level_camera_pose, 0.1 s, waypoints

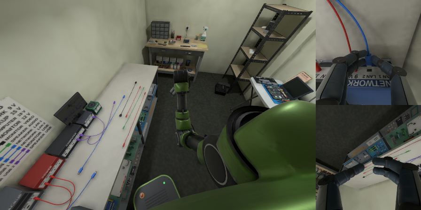R 126 555 582, -22 96 20, -68 0 -73, 16, tips 0 -17 130, 12 16 131, -12 16 131. L -745 856 -185, -7 99 8, -35 5 -93, 8, tips 0 14 144, 12 -11 146, -12 -12 147. Base. Head -24 50. Camera 1756, 0 77 64, 100 0 0
R531639395478596520432500427016t500500500i500500500m500500500 L314714204493599508465505407008t500500500i500500500m500500500 B500500500 E500500

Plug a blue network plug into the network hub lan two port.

R531639395478596520431500428016t500499501i500501500m500501500 L314714204493599510464507407000t500489496i500507497m500510496
